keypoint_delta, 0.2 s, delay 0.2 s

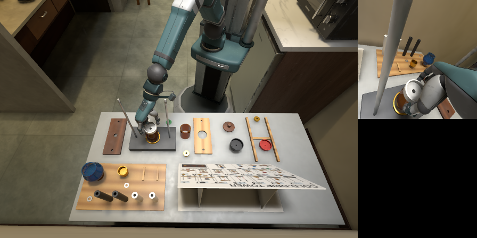R -129 660 368, 15 97 -17, -76 0 -65, 44, tips 15 7 124, 15 88 125, 6 44 70. Base. Camera 787, 0 85 53, 100 1 0

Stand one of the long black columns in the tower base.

R500485500497501497504501504t500500500i500500500m500500503
